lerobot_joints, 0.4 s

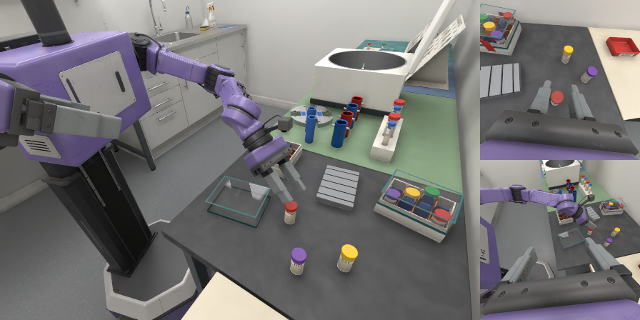R joints 143 108 74 136 104 89 -54, 350 -247 337, 36 74 -57, 91 -40 6, 94. L joints 69 13 104 83 20 66 23, 634 -97 100, 63 -40 -66, -54 -84 0, 36. Torso joints 715. Camera 643 -482 482, -25 76 -61, 96 26 -6
{"right_j1.pos": 143.4, "right_j2.pos": 108.0, "right_j3.pos": 74.3, "right_j4.pos": 135.5, "right_j5.pos": 104.5, "right_j6.pos": 89.4, "right_j7.pos": -54.5, "right_grip.pos": 100, "left_j1.pos": 68.9, "left_j2.pos": 12.6, "left_j3.pos": 104.3, "left_j4.pos": 82.6, "left_j5.pos": 20.1, "left_j6.pos": 66.4, "left_j7.pos": 23.3, "left_grip.pos": 39, "t1.pos": 714.9}

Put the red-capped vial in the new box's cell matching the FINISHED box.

{"right_j1.pos": 143.4, "right_j2.pos": 108.0, "right_j3.pos": 74.2, "right_j4.pos": 135.5, "right_j5.pos": 104.5, "right_j6.pos": 89.3, "right_j7.pos": -54.5, "right_grip.pos": 100, "left_j1.pos": 68.2, "left_j2.pos": 12.4, "left_j3.pos": 104.1, "left_j4.pos": 82.1, "left_j5.pos": 19.7, "left_j6.pos": 65.4, "left_j7.pos": 23.7, "left_grip.pos": 39, "t1.pos": 714.9}
